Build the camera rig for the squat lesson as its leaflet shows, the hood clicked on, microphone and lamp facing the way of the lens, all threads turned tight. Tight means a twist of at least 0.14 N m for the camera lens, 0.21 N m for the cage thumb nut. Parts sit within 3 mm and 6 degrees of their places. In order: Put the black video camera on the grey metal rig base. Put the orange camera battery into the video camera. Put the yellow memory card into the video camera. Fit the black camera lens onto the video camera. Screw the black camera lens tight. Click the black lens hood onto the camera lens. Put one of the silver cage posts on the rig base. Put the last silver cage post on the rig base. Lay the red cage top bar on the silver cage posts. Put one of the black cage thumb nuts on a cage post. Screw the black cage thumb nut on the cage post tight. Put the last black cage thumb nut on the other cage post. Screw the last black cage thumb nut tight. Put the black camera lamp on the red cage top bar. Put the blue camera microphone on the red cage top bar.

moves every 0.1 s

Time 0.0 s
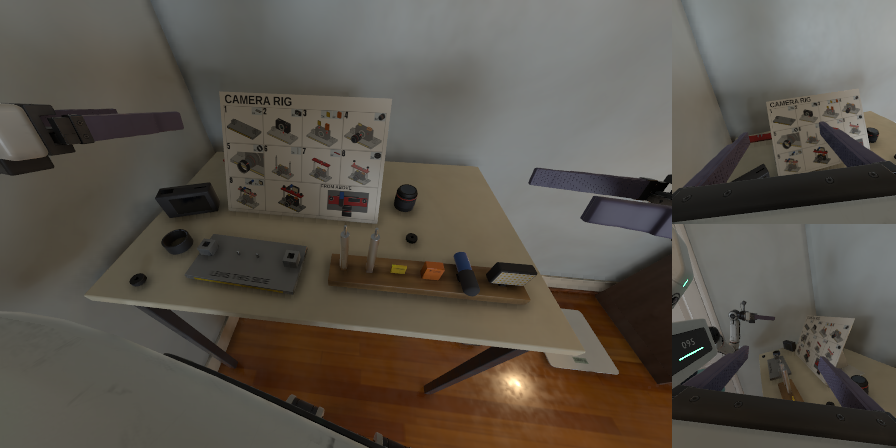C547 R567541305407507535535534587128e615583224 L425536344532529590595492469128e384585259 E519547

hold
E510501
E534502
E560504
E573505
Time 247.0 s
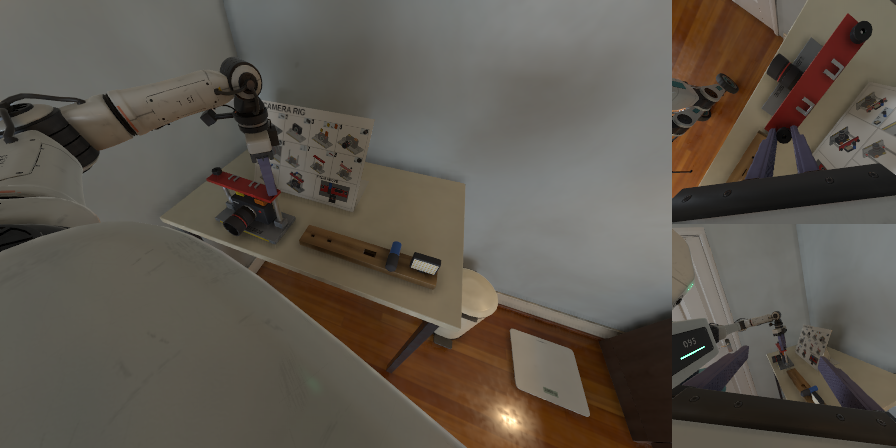C548 R587541279423507563561534571128e607582187 L456600374500600500471500596026e400538324 E538548

L500500500500537500500
L500500500500549500500
L500500499500554500500
L500500499500556500500
L500500500500557501500
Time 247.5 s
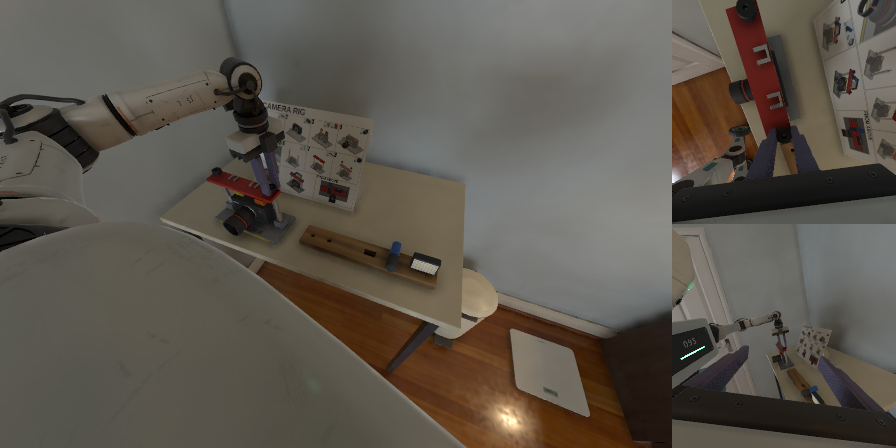C548 R587541279423507563561534571128e607582187 L456600374501600501562499579026e400538323 E538548

L499500500499557501500
L499500500499557500500
L499500499500557500500e499496501
L499500499500557501500
L499500499500556501500
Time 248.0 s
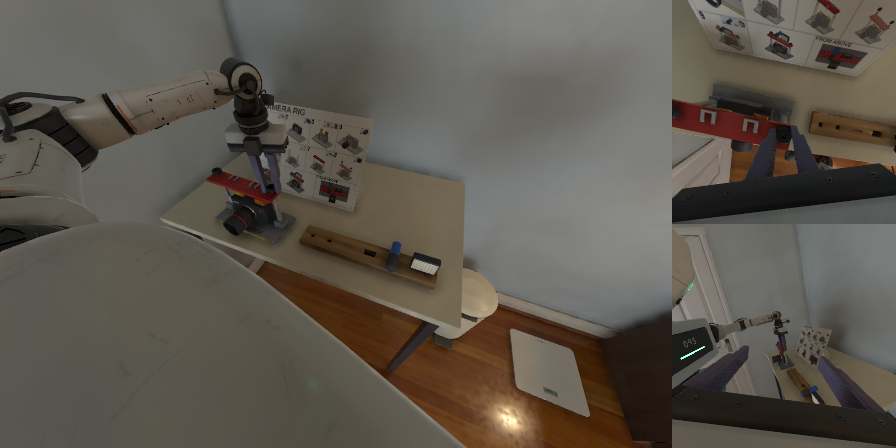C548 R587541279423507563561534571128e607582187 L457600374501600500599499483026e400538324 E538548

L499500500500556501500
L499500500500557501500
L499500500500557501500
L499500500500557501500
L499500500500557501500
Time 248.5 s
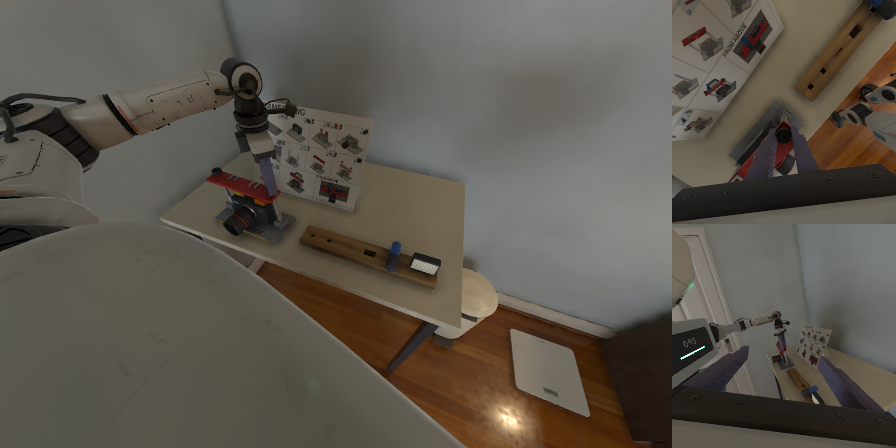C548 R587541279423507563561534571128e607582187 L457600374501600500532500405026e400538324 E538548

L499500500500557501500
L499500500500557501500
L499500500500557501500
L500500500500556501500
L500500500500556501500
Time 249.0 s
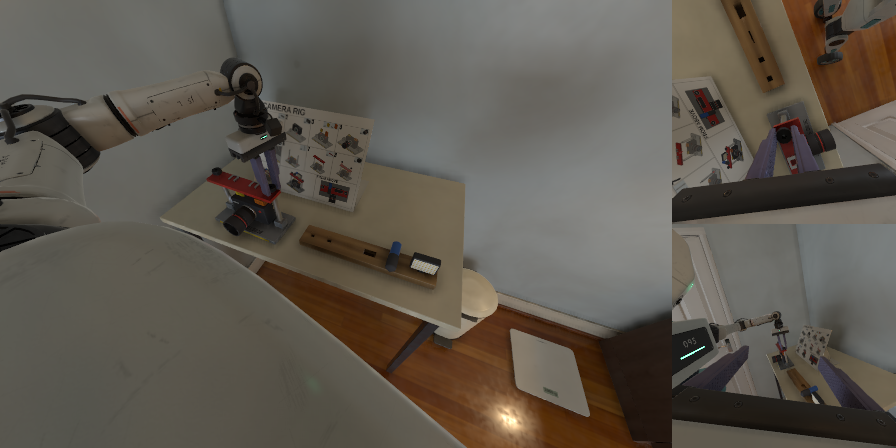C548 R587541279423507563561534571128e607582187 L457600374500600500432500427026e400538324 E538548

L500500500500557501500
L500500500500557501500
L499500500500557501500e501498502
L499500500500557501500
L499500500500554501500
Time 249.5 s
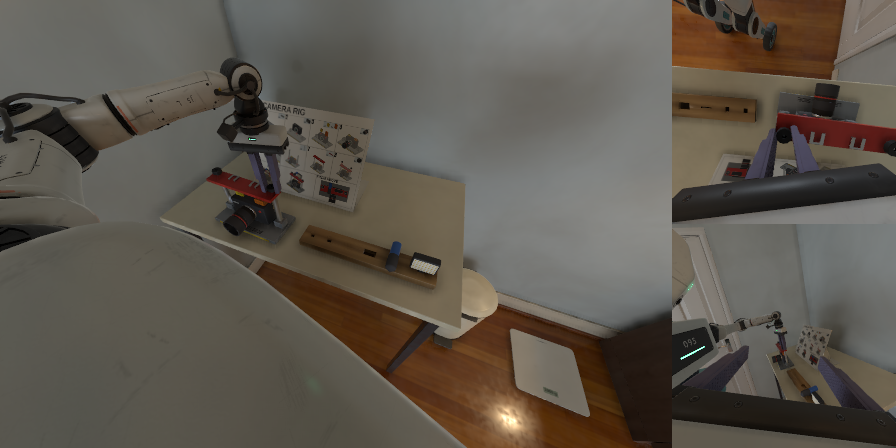C548 R587541279423507563561534571128e607582187 L456600374501600500403501525026e400538324 E538548

L500500500500547501500
L500500500500536501500
L500500500500519501500
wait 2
L499500500500500501510
L499500500500500501509
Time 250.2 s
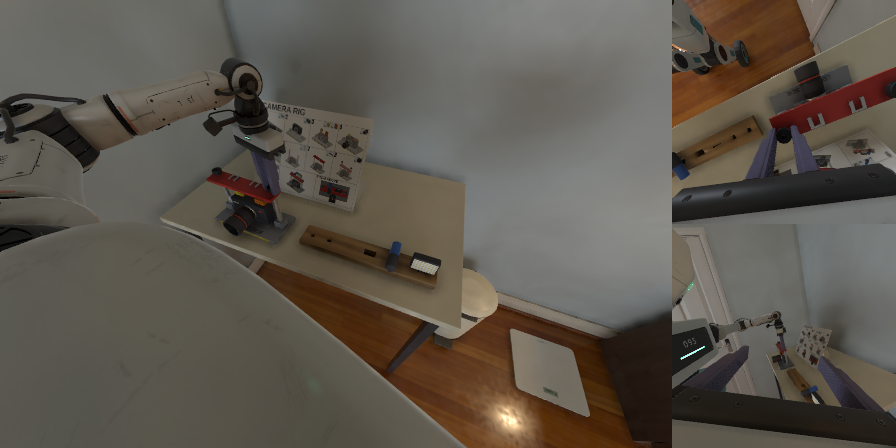C548 R587541279423507563561534571128e607582187 L457600374501600500423500563026e400538324 E538548

hold
hold
hold
hold
L501500500500499500500
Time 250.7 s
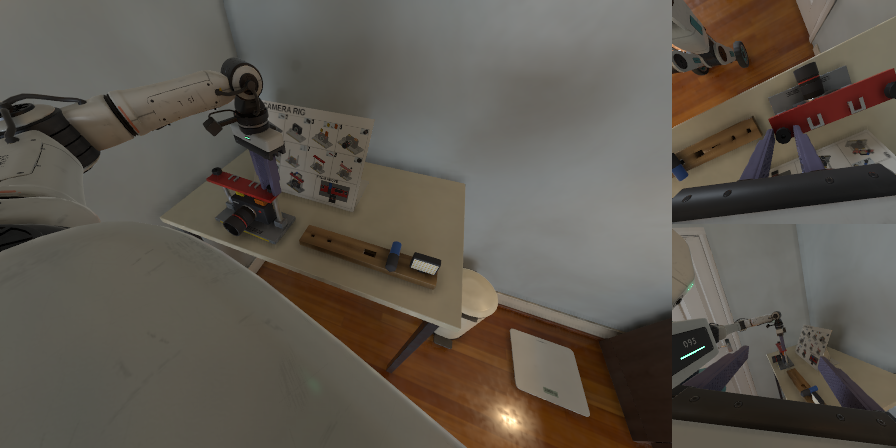C548 R587541279423507563561534571128e607582187 L456600374500600500422500563035e400538324 E538548

L501500500500486500500
L500500500500470500500
L500500500500457500500
L500500500500448500500
L500500500500444500500
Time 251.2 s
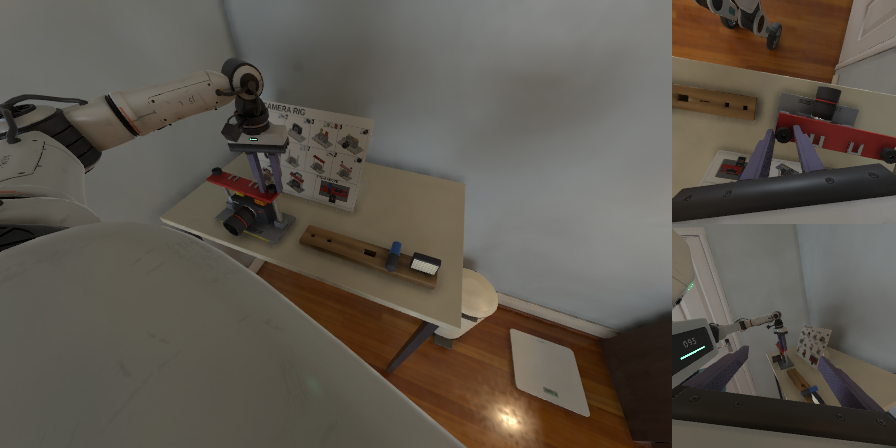C548 R587541279423507563561534571128e607582187 L456600374500600500400500496035e401539324 E538548

L500500500500443500500
L500500500500443500500e500498501
L500500500500443500500
L500500500500444500500
L500500500500444500500
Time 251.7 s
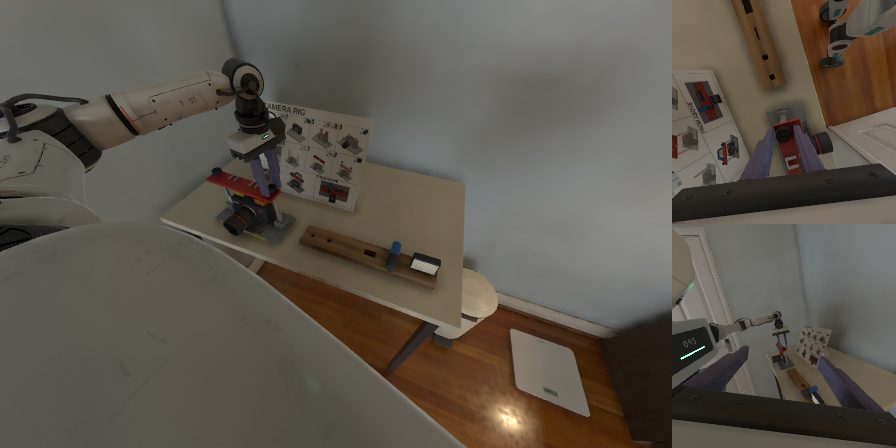C548 R587541279423507563561534571128e607582187 L456600374500600500456499410035e401538324 E538548

L500500500500443500500
L500500500500443500500
L500500500501443500500
L500500500501443500500
L500500500500444500500
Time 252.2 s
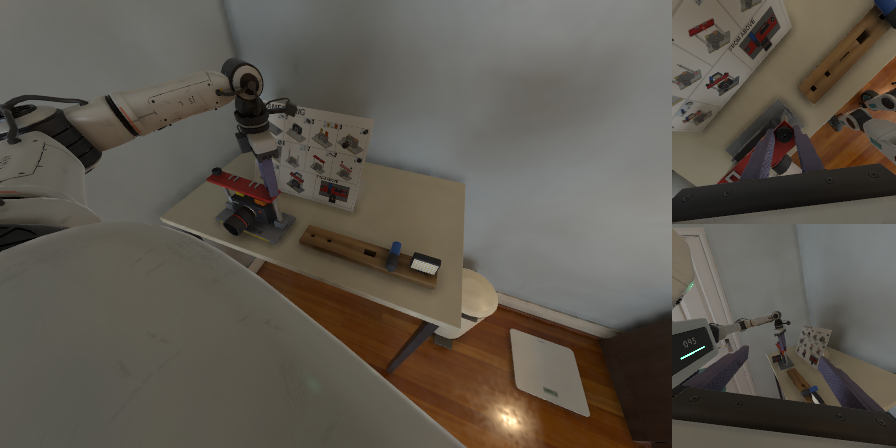C548 R587541279423507563561534571128e607582187 L456600374500600500558500419035e401539324 E538548

L500500500500444500500e498497500
L500500500500443500500
L500499500500443500500
L500500500500443500500
L500500500500443500500
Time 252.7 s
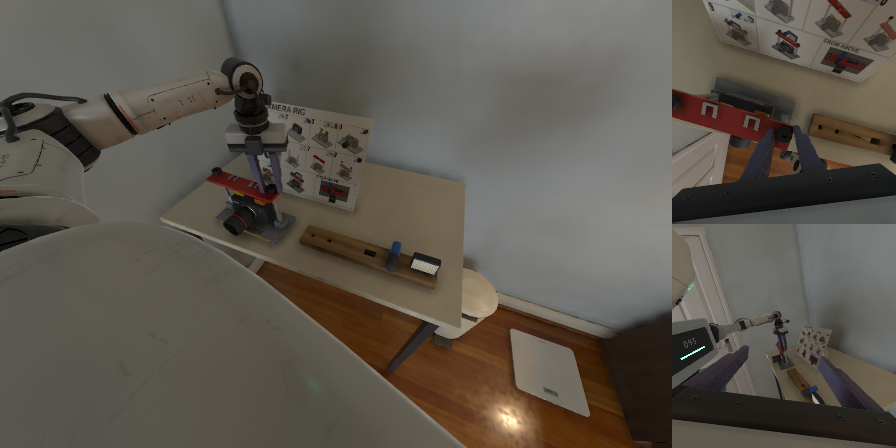C548 R587541279423507563561534571128e607582187 L456600374500600500599500513035e401538324 E538548

L500501499500444500500
L500500499500444500500
L500500500500443500500
L500500500500443500500
L500500500500443501500
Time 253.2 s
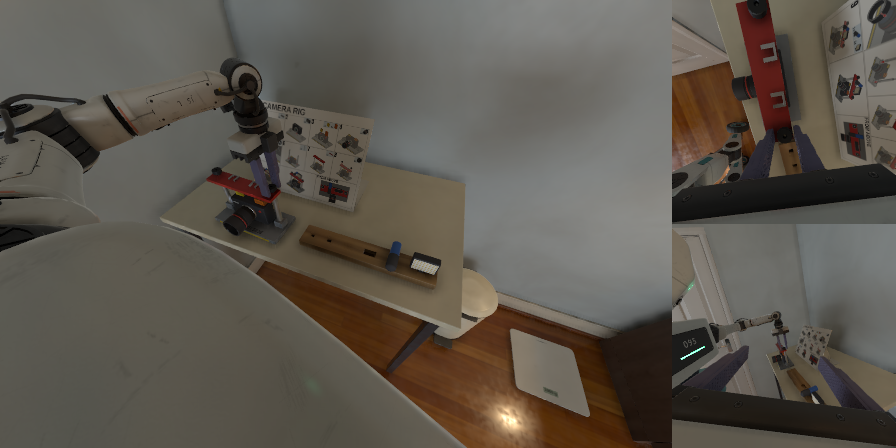C548 R587541279423507563561534571128e607582187 L456600374500600500536500593035e400538324 E538548

L500500500500444501500
L500500501500449500500
L500500500500457500465
L500500500500473500500
L500500500500490500500
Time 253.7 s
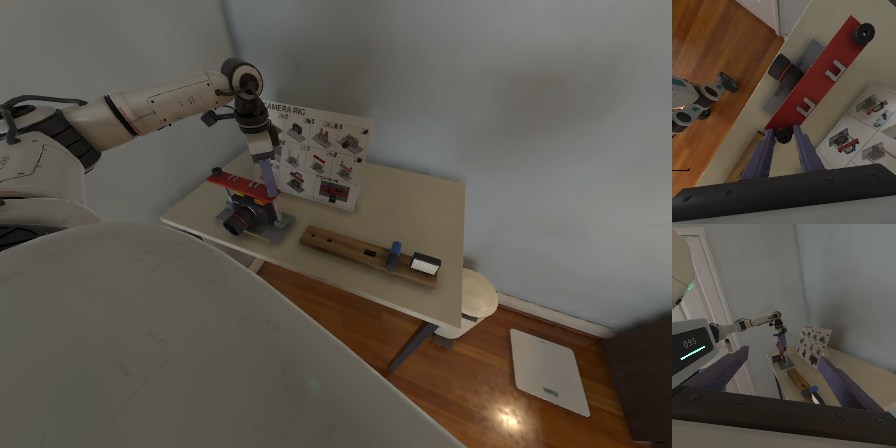C548 R587541279423507563561534571128e607582187 L456600374500600500463500593033e400539324 E538548

L500500500
hold
hold
L500500500500501500500
L500500500500514500500
L500500500500530500500e499496501
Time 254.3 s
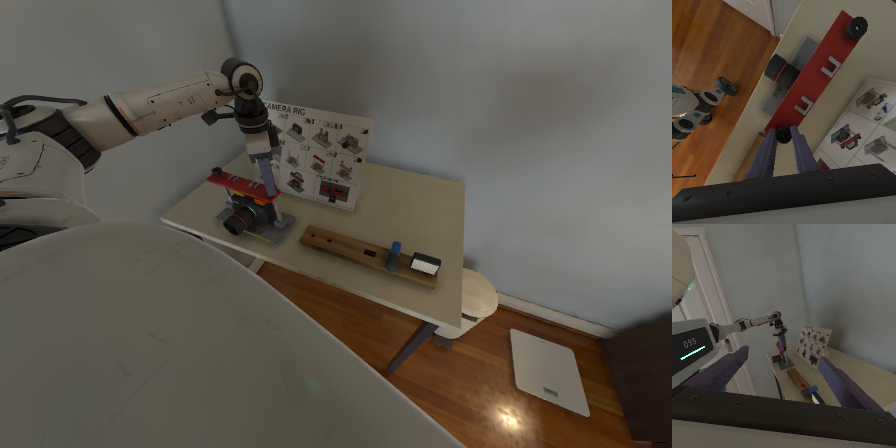C548 R587541279423507563561534571128e607582187 L456600374500600500477500597026e400539324 E538548

L500500500500543500500
L500500500500552500500
L500500499500556500500
L500500499499557500500
L500500499499557501500
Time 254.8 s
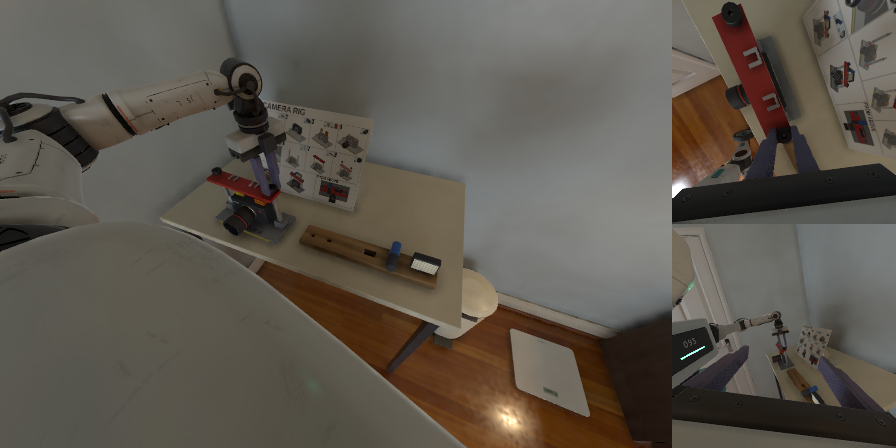C548 R587541279423507563561534571128e607582187 L456600374501600500570499572026e400538323 E538548

L499500499499557501500
L499500499500557500500
L499500500500556500500
L499500500499556501500
L499500500499557501500
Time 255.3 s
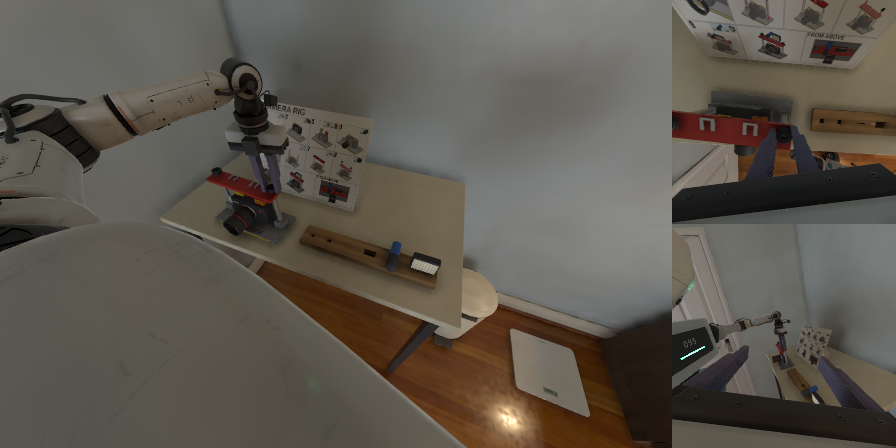C548 R587541279423507563561534571128e607582187 L456600374501600500596499473026e400538324 E538548

L499500500500557501500
L499500500500557501500
L499500500500557501500
L499500500500556501500e500498501
L499500500500556500500
